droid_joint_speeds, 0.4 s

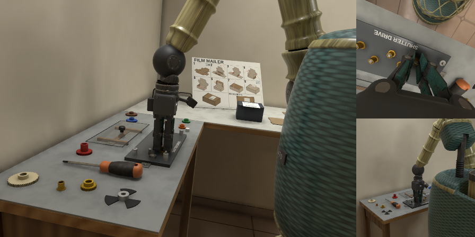R joints 162 -1 16 136 -10 -26 26, 492 -112 34, 0 0 -100, 3 100 0, 15. Torso joints 449. Base. Camera 405 589 293, 7 -97 -25, -99 -9 9

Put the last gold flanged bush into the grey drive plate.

[0.03, 0.01, 0.01, 0.00, 0.01, -0.04, 0.00, 0.82, 0.000, 0.000, 0.000, 0.000]
